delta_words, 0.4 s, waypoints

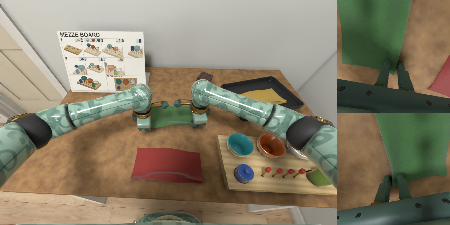R 118 530 355, 0 100 7, -8 -7 99, 18. L -95 529 339, 0 100 10, 7 10 -99, 19. Base. Head 0 52. Camera 543, 0 78 62, 100 0 0

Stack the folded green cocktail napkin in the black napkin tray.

R down 1 away 3 tipaway 0 close 6 L down 1 away 4 tipaway 0 close 6 B500500500
